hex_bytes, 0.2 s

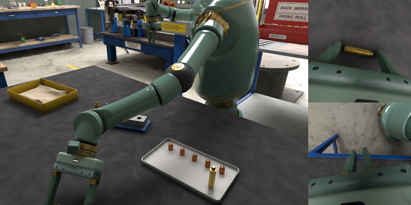R -16 292 1444, -1 100 0, 88 1 -48, 16. L -211 470 394, -20 69 -70, -96 0 28, 91. Base. Camera 486, 0 44 90, 100 0 0

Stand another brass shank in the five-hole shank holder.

800800800800800800DA48058038038008008008A6800800800
